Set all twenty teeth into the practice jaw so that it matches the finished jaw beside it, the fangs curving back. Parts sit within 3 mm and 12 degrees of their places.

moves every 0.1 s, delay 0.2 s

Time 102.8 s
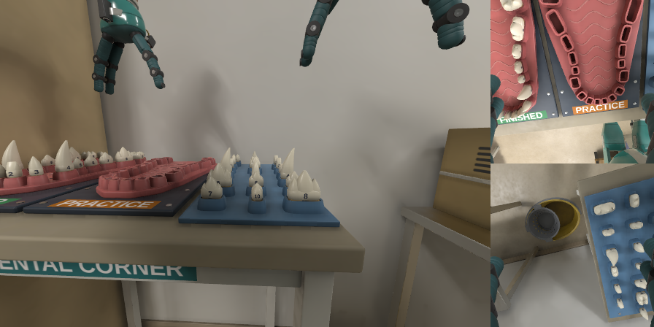C510 R537474305499600500403499525126t500425646i512574647m488574647e600429265 L438473345500600500597500475126t500575645i512426647m488426647e391432290 E514510

hold
B499500495
B496498483
B492497466
B489496451
B486495440
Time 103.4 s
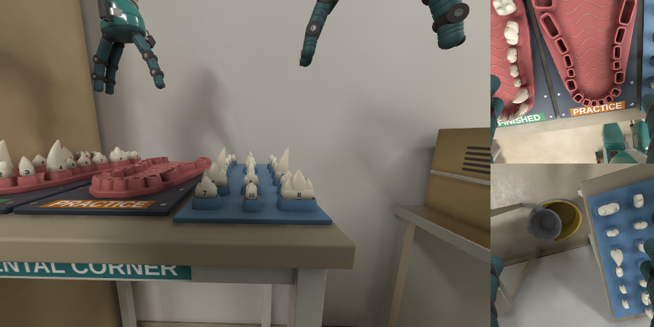C510 R537474305499600500403499525126t500425646i512574647m488574647e600429264 L438473345500600500597500475126t500575645i512426647m488426647e391432289 E514510

B484495434
B484495431
B485495435
B487495442
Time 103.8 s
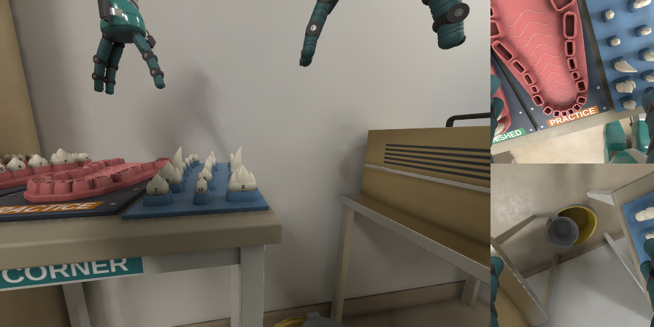C510 R537474304499600500403499525126t500425646i512574647m488574647e600429264 L437473344500600500597500475126t500575645i512426647m488426647e390432289 E514510

B490496455
B493498470
B497499487
hold
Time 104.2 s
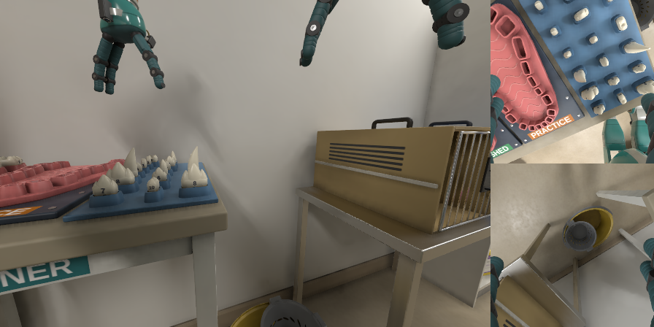C510 R537473305499600501403499524126t500425646i512574647m488574647e599428266 L437472344499600500597501476126t500575645i512426647m488426647e390431289 E514510

hold
hold
hold
hold
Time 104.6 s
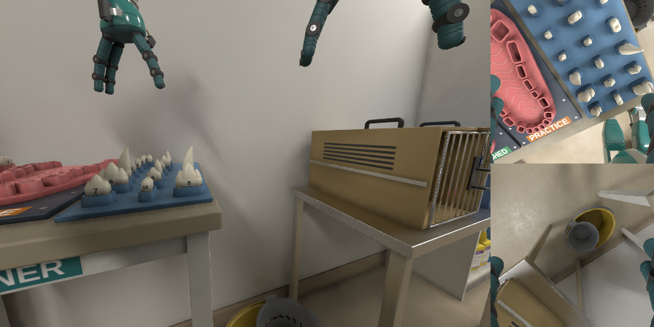C510 R537472304499600500404499526126t500425646i512574647m488574647e599427263 L438472346500600500596500474126t500575645i512426647m488426647e390430291 E514510

hold
hold
E507500
E529499
E561497
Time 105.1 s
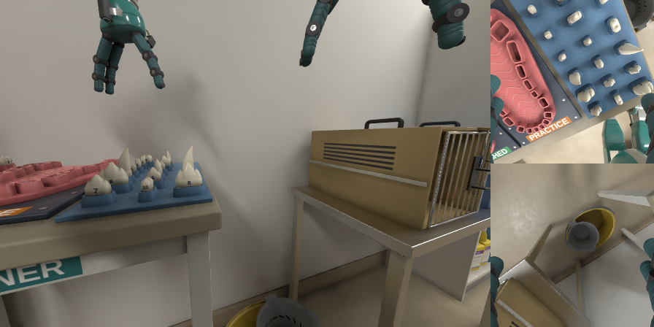C510 R537472304499600500404499526126t500425646i512574647m488574647e599427263 L438471346500600500596500474126t500575645i512426647m488426647e390430291 E514510

E590496
E602495
E594496
E566497
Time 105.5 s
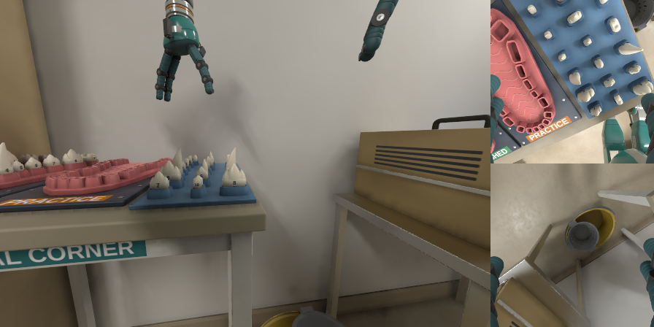C509 R555473295499600501409499541126t500425646i512574647m488574647e609428244 L463473351500600500591500459126t500575645i512426647m488426647e407431305 E529509

hold
hold
hold
hold
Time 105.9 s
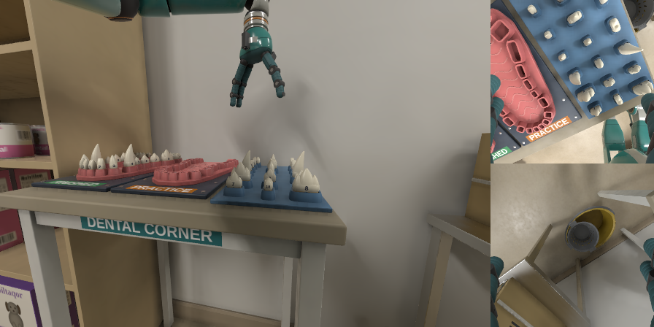C508 R572471274500600501429499570126t500425646i512574647m488574647e606426208 L506470359500600500571500430126t500575645i512426647m488426647e438429335 E545508

hold
hold
L506500500500503500500
L514500499500508500500
L526500498500515500500
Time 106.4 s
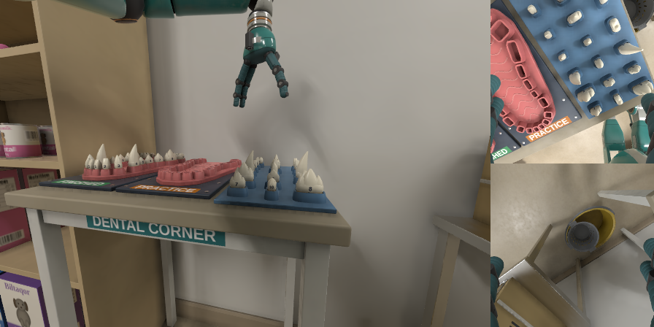C508 R573471273500600501430499571126t500425646i512574647m488574647e606426206 L508470359500600500570500428126t500575645i512426647m488426647e440429336 E546508

L538500498500521500500
L549499498500527500500
L555499497500531500500
L558499496500533499500e557496495
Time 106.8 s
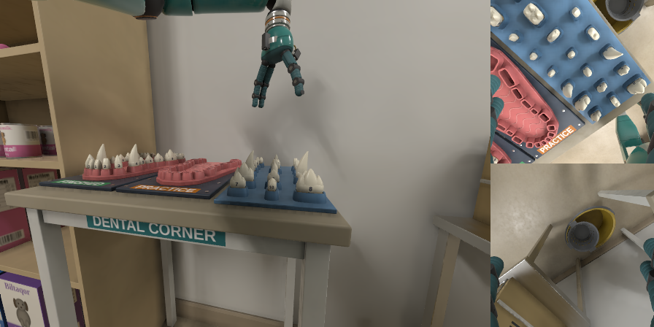C508 R573471273500600501430499571126t500425646i512574647m488574647e606426206 L521470358499600500549500413126t500575645i512426647m488426647e450427337 E546508

L557500497500532499500
L551500497500529499500
L543500498500525499500
L530499499501518499500
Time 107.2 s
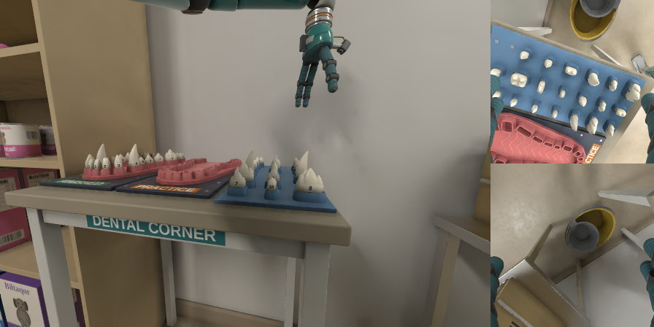C508 R573471273500600501430499571126t500425646i512574647m488574647e606426206 L546469357499600500504500400126t500575645i512426647m488426647e474426335 E546508

L518500499501511499500
L508500500
L502500500500501500500
hold
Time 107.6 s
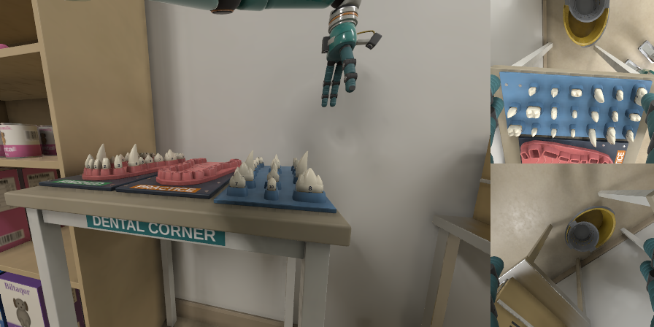C508 R573471273500600501430499571126t500425646i512574647m488574647e606426206 L557469356500600500481500402126t500575645i512426647m488426647e489428331 E546508

hold
L497500500t500496500i500504500m500504500
L492500500t500488500i500512500m500512500
L486501499t500488500i500512500m500512500
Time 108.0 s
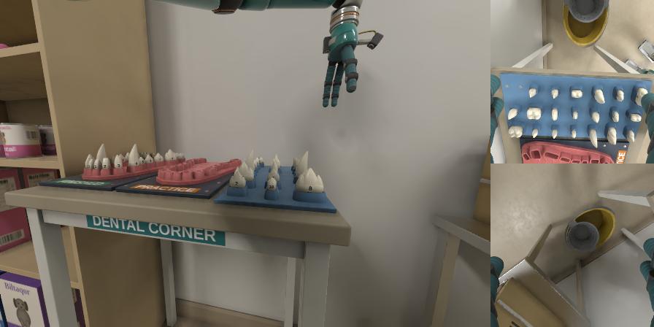C508 R573471273500600501430499571126t500425646i512574647m488574647e606426206 L558469356500600500480500402126t500575645i512426647m488426647e490428331 E546508

L479503498t500490500i500511500m500511500
L472508496t500493500i500511500m500511500
L465512496500500500500t500494500i500511500m500511500
L460516495t500495500i500511500m500511500e454501510
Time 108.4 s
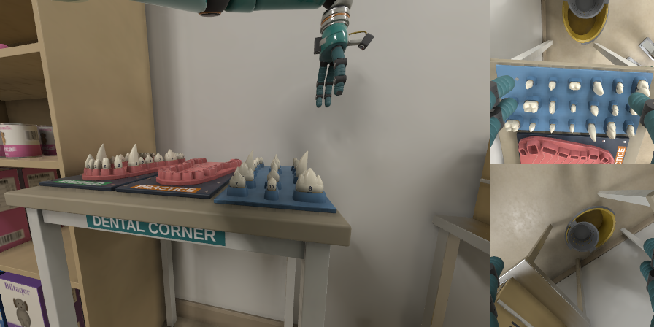C508 R573471273500600501430499571126t500425646i512574647m488574647e606426206 L552470356500600500480500402107t500563646i512439647m488439647e483427334 E546508

L459519495t500494500i500511500m500511500e454503508
L458524495t500493500i500511500m500511500e454508507
L458528495t500492500i500511500m500511500e455511505
L458529495t500491500i500512500m500512500
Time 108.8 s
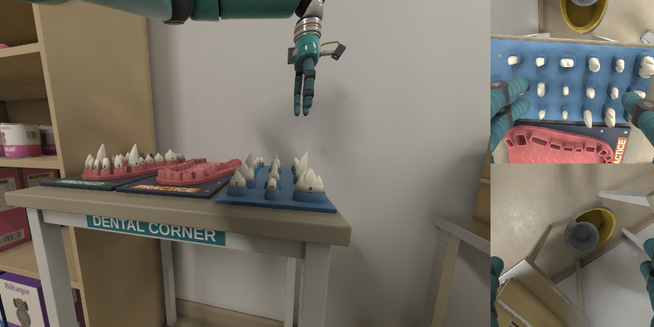C508 R573471273500600501430499571126t500425646i512574647m488574647e606426206 L533478353500600500480501402084t500555646i512453647m488453647e463428338 E546508

L458528495t500491500i500512500m500512500
L460526495t500491500i500512500m500512500
L463522495t500492500i500505500m500505500
L470518497t500489500i500506500m500506500
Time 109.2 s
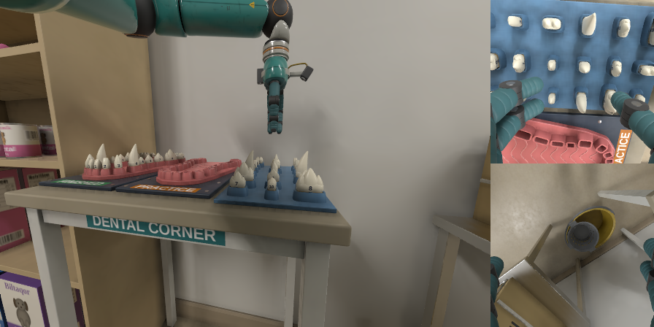C508 R573471273500600501430499571126t500425646i512574647m488574647e606426206 L515491351500600500480500402060t500544646i512467647m488467647e444434339 E546508

L476514498t500488500
L484509498t500498499i500502499m500502499
L490505499t500493498i500507498m500507498
L496502500t500495500i500501500m500501500
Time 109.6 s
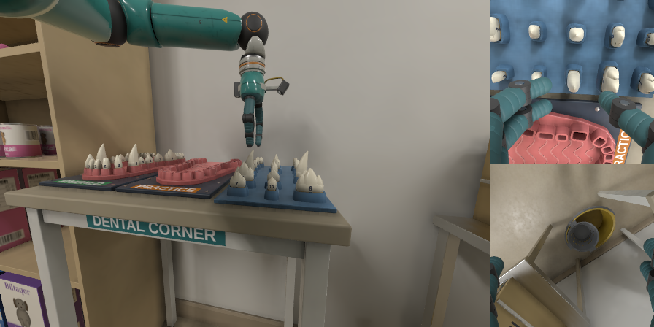C508 R573471273500600501430499571126t500425646i512574647m488574647e606426206 L503498350500600500480500402042t500532646i512474647m488474647e430439338 E546508

Lt500494499i500503499m500503499
L500500500t500489498i500506499m500506499
Lt500499500i500498500m500498500
L500501500t500498501i500502501m500502501
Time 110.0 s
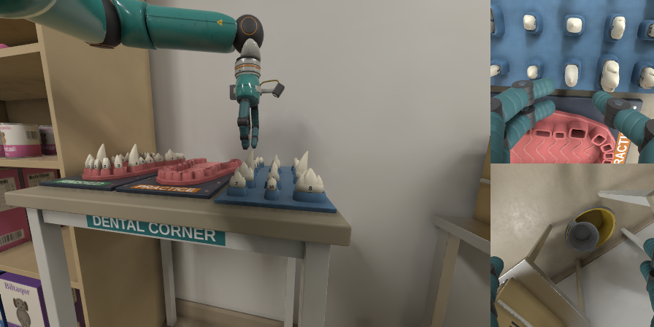C508 R573471273500600501430499571126t500425646i512574647m488574647e606426206 L501499349500600500480500402033t500527645i512477646m488477646e428440337 E546508

L501508500t500498501i500502501m500502501
L502516500
L501522500t500496500i500504500m500504500
L500525500t500496500i500505500m500505500
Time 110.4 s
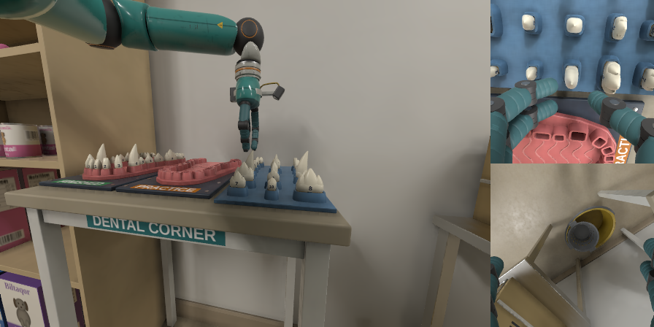C508 R573471273500600501430499571126t500425646i512574647m488574647e606426206 L501500349500600500480500402028t500523645i512479646m488479646e428440337 E546508

L500522500501500500500t500496500
L500518499t500496500i500505500m500505500
L500512500t500496500i500505500m500505500
L500506500t500496500i500505500m500505500
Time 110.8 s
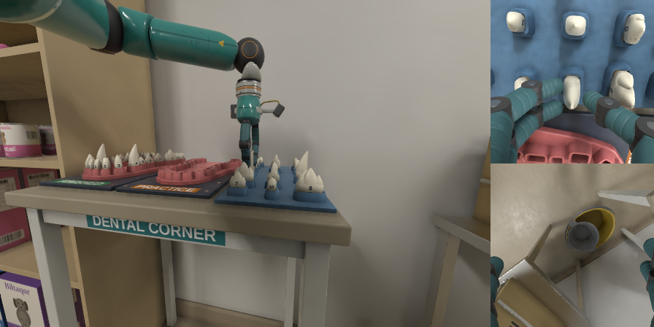C508 R573471273500600501430499571126t500425646i512574647m488574647e606426206 L502511349500600501480501402017t500518645i512484646m488484646e429442338 E546508

L500502500t500498500i500505500m500505500
Lt500498499i500501499m500501499
Lt500497499i500501499m500501499
hold
L500497500
L500492500t500498499i500502499m500502499e500494498
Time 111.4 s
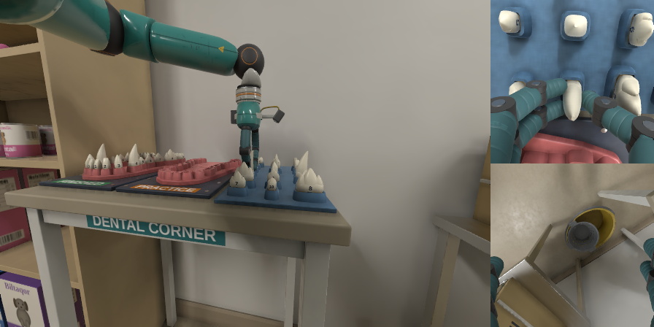C508 R573471273500600501430499571126t500425646i512574647m488574647e606426206 L502513349500600501480501402011t500515645i512487646m488487646e429443338 E546508

L499482501500499500500
L496475501500496500500
L486476502500488500500
L476480503500478500500
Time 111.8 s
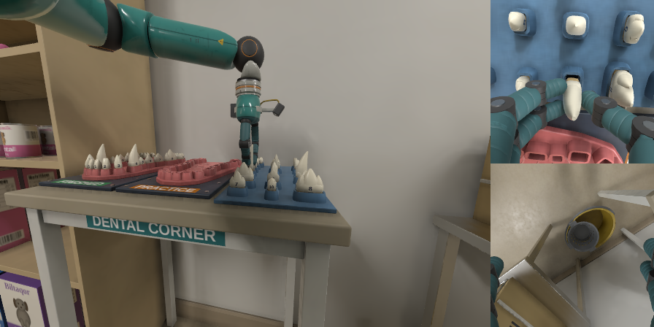C508 R573471273500600501430499571126t500425646i512574647m488574647e606426206 L501508349500600501481501402012t500516645i512487646m488487646e429441338 E546508

L463487505499467500500
L453494506499458500500
L448498507500454501500
L448500507500453501500
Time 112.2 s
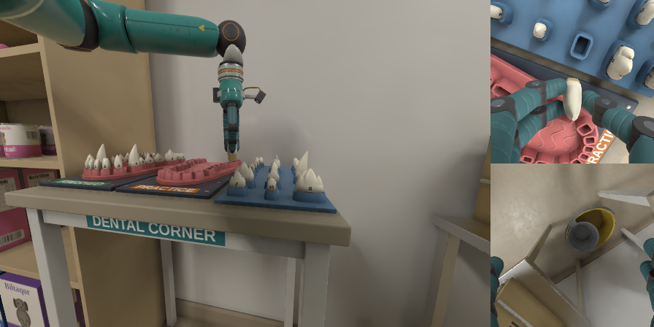C508 R573471273500600501430499571126t500425646i512574647m488574647e606426206 L489501351500600500520500402012t500516645i512487646m488487646e419443334 E546508

L449500507500453501500e464521474
L449500507500454500500
L452500507500456500500
L456500506500461501500
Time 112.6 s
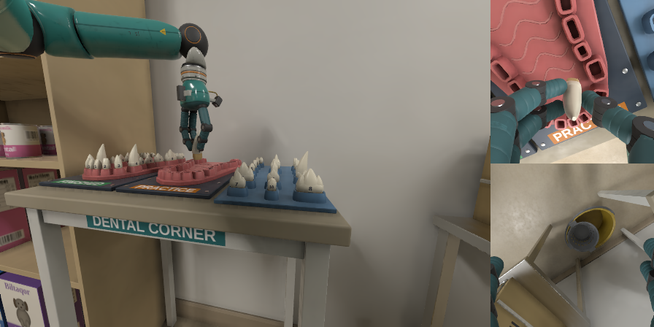C508 R573471273500600501430499571126t500425646i512574647m488574647e606426206 L467500354500600500579500438012t500516645i512487646m488487646e402451323 E546508

L469500504500472501500
L481500503500482501500e492499489
L492500501500491501500e496496494
L498500500
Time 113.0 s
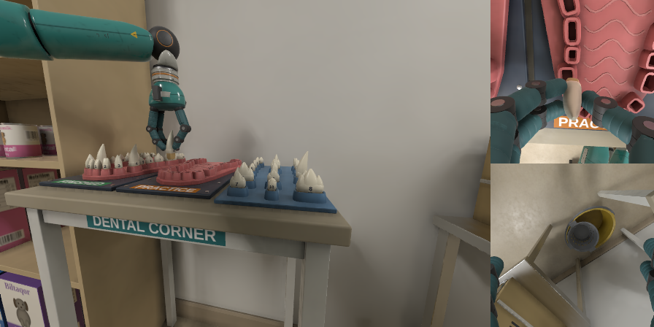C508 R573471273500600501430499571126t500425646i512574647m488574647e606426206 L450501356500600500599500484012t500516645i512487646m488487646e392457313 E546508

hold
hold
L501503500
L501506500500501499500
L501507500
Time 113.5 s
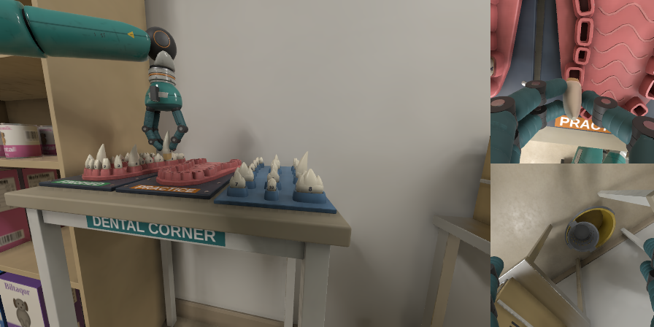C508 R573471273500600501430499571126t500425646i512574647m488574647e606426206 L449501356499600500599501489012t500516645i512487646m488487646e391456311 E546508

L501507500
L501507499
L501507499
L501507500500500499500
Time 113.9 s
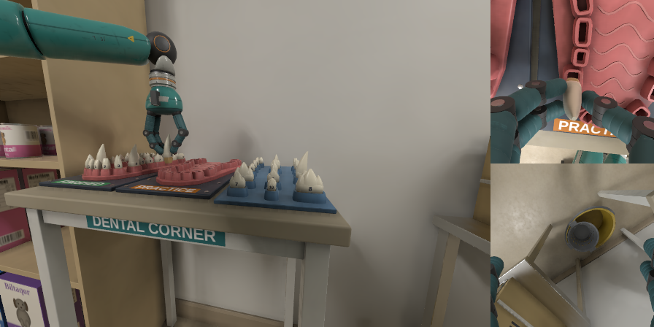C508 R573471273500600501430499571126t500425646i512574647m488574647e606426206 L449503356500600500599500488012t500516645i512487646m488487646e391456311 E546508

L500508500
L499509500
L500508500
L500507500
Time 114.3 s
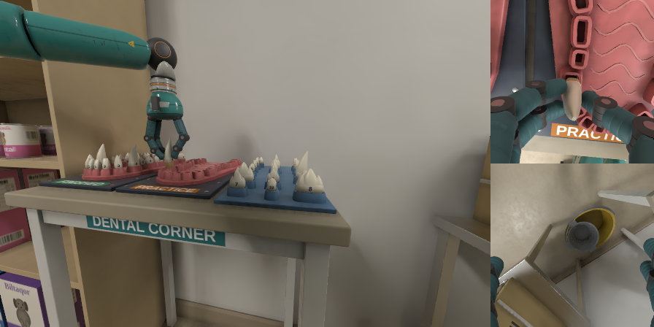C508 R573471273500600501430499571126t500425646i512574647m488574647e606426206 L450507356501600500599499488012t500516645i512487646m488487646e391456310 E546508

L500506500
hold
hold
hold
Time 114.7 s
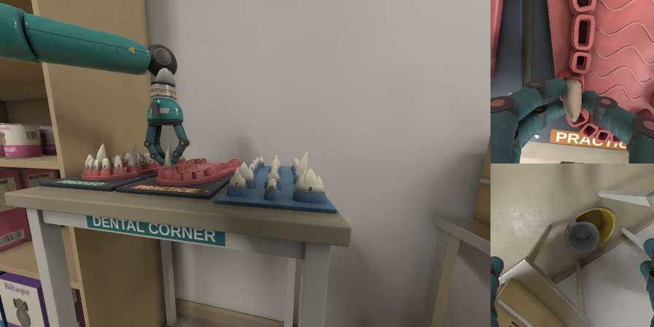C508 R573471273500600501430499571126t500425646i512574647m488574647e606426206 L450510356501600500599499488011t500516645i512487646m488487646e391456310 E546508

L500501500t500499500i500501500m500501500
L500502500t500499500i500501500m500501500
Lt500502500i500498500m500498500
L500501500t500503500i500497500m500497500
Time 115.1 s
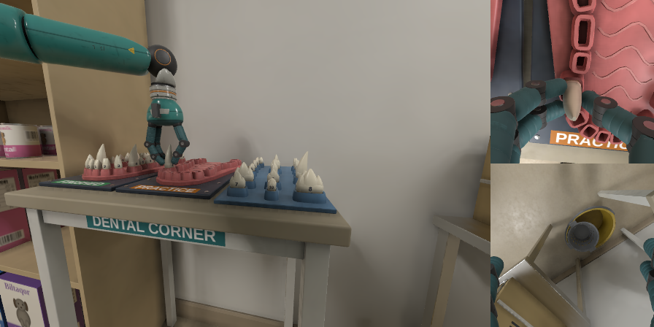C508 R573471273500600501430499571126t500425646i512574647m488574647e606426206 L450510356501600500599499488011t500516645i512487646m488487646e391456310 E546508

L500498500t500504500i500495500m500495500
L500493500t500508500i500490500m500490500
L500486500t500508500i500490500m500490500e501502502
L500480500e502502503
L500473500e503500504
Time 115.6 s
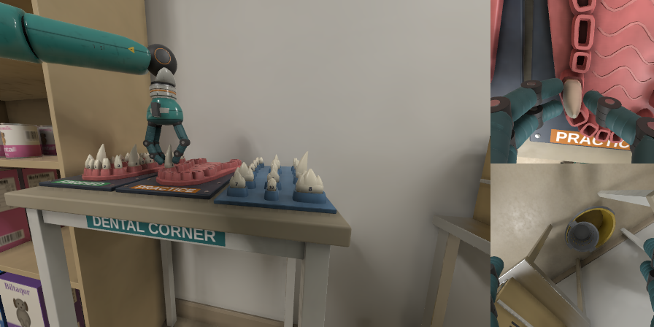C508 R573471273500600501430499571126t500425646i512574647m488574647e606426206 L450509356501600500599499488021t500520645i512482646m488482646e391455310 E546508

L502469500500501500500
L508470499500504500500
L517476497500509501500e511487512
L531484495500518501500
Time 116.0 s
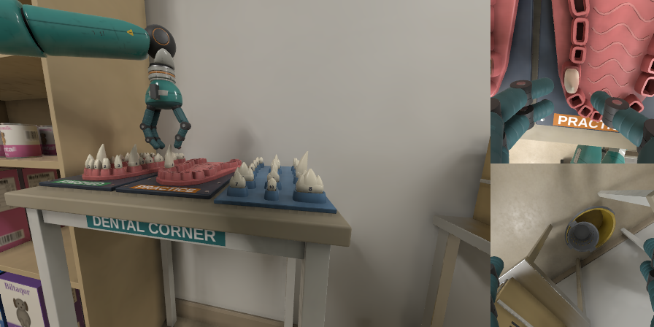C508 R573471273500600501430499571126t500425646i512574647m488574647e606426206 L450498356501600500599499488034t500526645i512475646m488475646e392456311 E546508

L545491493500526500500
L555496492500531500500
L560499490500534500500
L562500490500535500500
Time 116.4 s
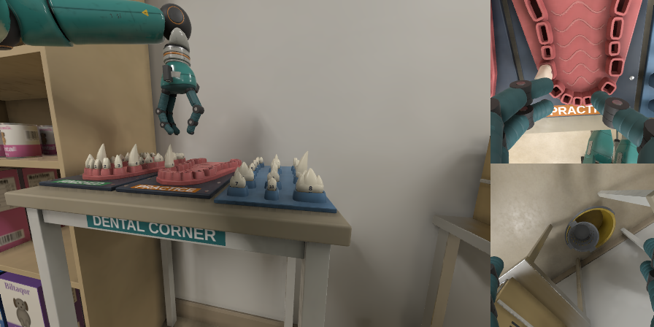C508 R573471273500600501430499571126t500425646i512574647m488574647e606426206 L460490354500600500595500469035t500526645i512475646m488475646e399450319 E546508

L563500490500536500500
L563501490500536500500
L563502490500536499500e553487522
L562505490500535499500e554488517
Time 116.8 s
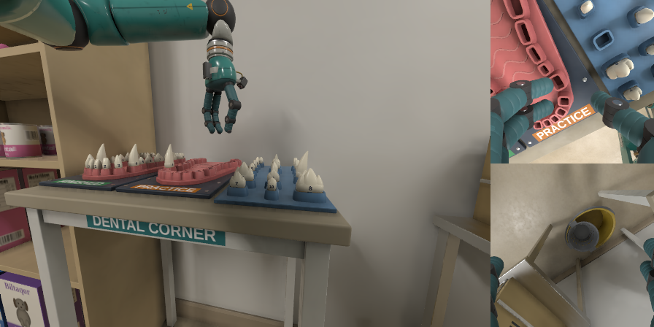C508 R573471273500600501430499571126t500425646i512574647m488574647e606426206 L489489350499600501562501422035t500526645i512475646m488475646e418443333 E546508

L561510490500535499500e556492514
L555518491500532500500e552499511
L549521492500528499500
L535519494500521499500
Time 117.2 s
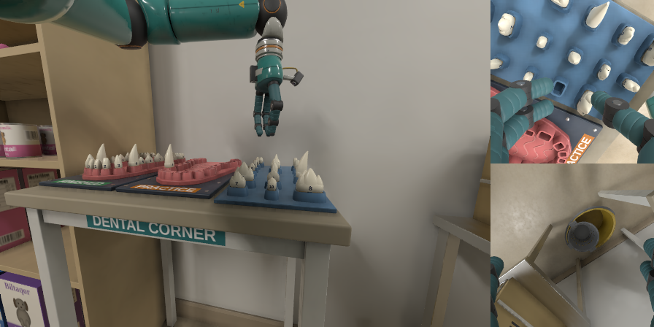C508 R573471273500600501430499571126t500425646i512574647m488574647e606426206 L516492346500600500513500401035t500526645i512475646m488475646e442439341 E546508

L521512497500513499500
L509505499
hold
L500500500
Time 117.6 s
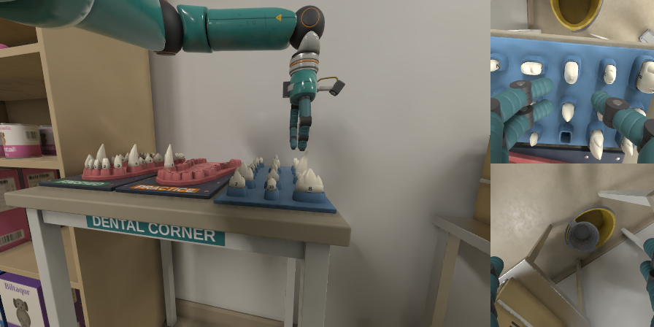C508 R573471273500600501430499571126t500425646i512574647m488574647e605426206 L532499343500600500481500402035t500526645i512475646m488475646e457441343 E546508

hold
L499502500t500496500i500504500m500503500
L499507500m500504500
L500514500t500496500i500504500
L500520500t500496500i500504500m500504500
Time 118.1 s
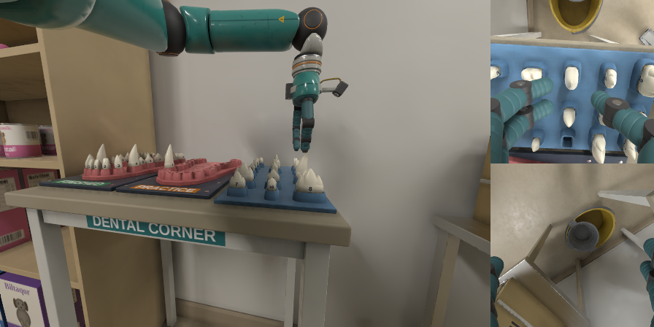C508 R573471273500600501430499571126t500425646i512574647m488574647e606426206 L533500343500600500480500402035t500526645i512475646m488475646e458441344 E546508

L500523500t500496500i500504500m500504500
L500521500t500496500i500504500m500504500
L500517500t500496500i500504500m500504500
L500511500t500496500i500504500m500504500
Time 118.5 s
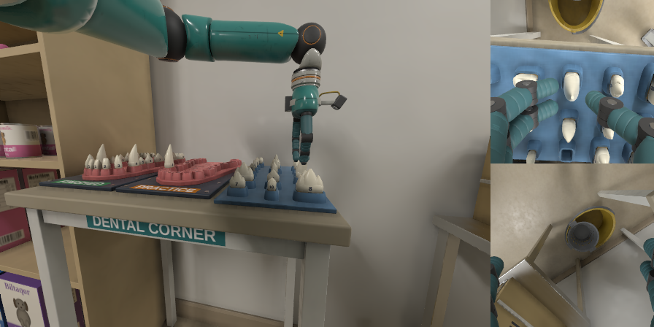C508 R573471273500600501430499571126t500425646i512574647m488574647e606426206 L532508343500600500480500402023t500520645i512480646m488480646e458444344 E546508

L500506500t500496500i500504500m500504500
Lt500496500i500504500m500504500
Lt500496500i500504500m500504500
Lt500499500i500501500m500499500
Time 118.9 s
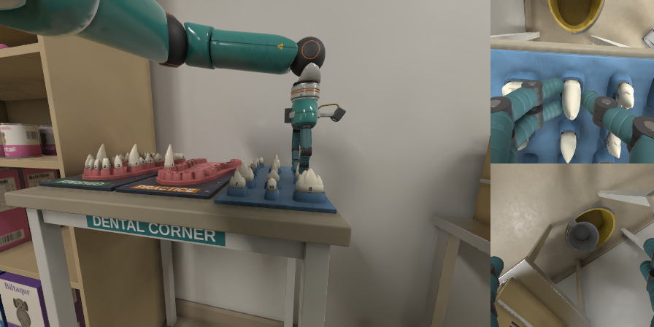C508 R573471273500600501430499571126t500425646i512574647m488574647e606426206 L532513343500600500480500402015t500516645i512484646m488484646e458446345 E546508

L500500500t500498499i500502499m500501499
L500496500
L500490500t500496498i500503499m500504499e500493498
L500480500t500496499m500503500
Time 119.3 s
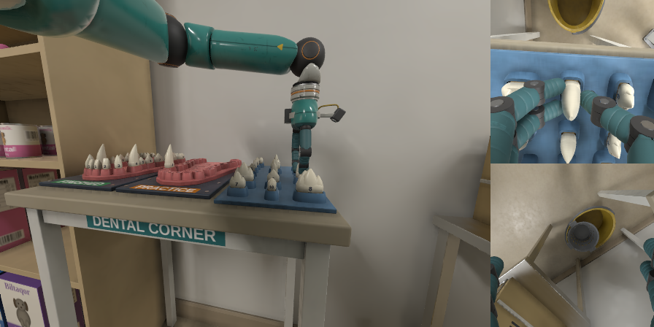C508 R573471273500600501430499571126t500425646i512574647m488574647e606426206 L532513343500600500480500402012t500515646i512486647m488485646e458446345 E546508

L499472500
L493468501500495500500
L485469502500488500500
L470476504500477500500
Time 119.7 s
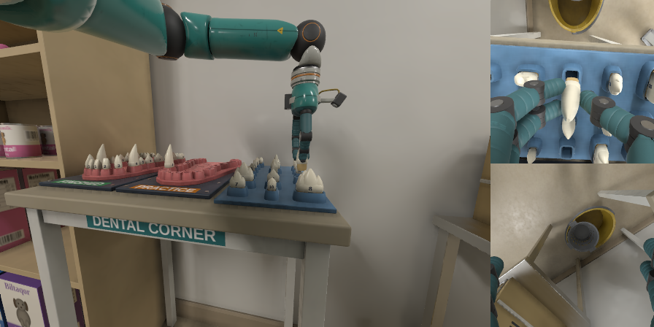C508 R573471273500600501430499571126t500425646i512574647m488574647e606426206 L532504343500600500481500402011t500514645i512486647m488486647e458443344 E546508

L456484506500467501500
L446492508500459501500
L440499509500454501500
L438505509500452500500
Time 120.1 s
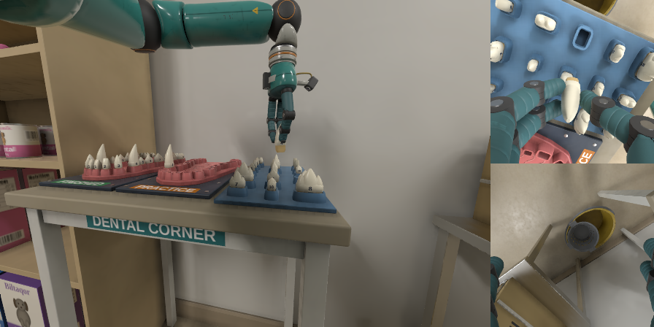C508 R573471273500600501430499571126t500425646i512574647m488574647e606426206 L517494345500600501520501402011t500514646i512486647m488486647e445440342 E546508

L439510508500452500500
L443517508499456501500
L451521507499462501500
L465518505500473501500
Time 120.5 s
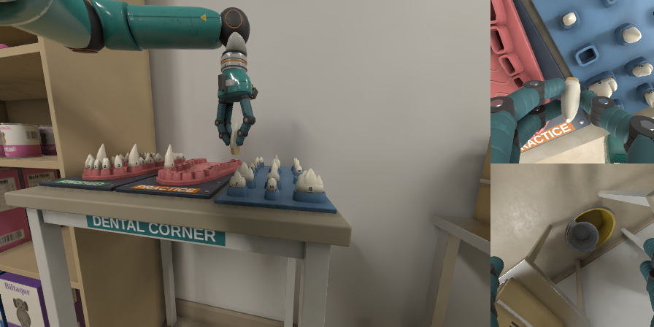C508 R573471273500600501430499571126t500425646i512574647m488574647e606426206 L491497349500600501579500439011t500514646i512486647m488486647e420444334 E546508

L479512503500483501500
L491505501500492500500
hold
hold
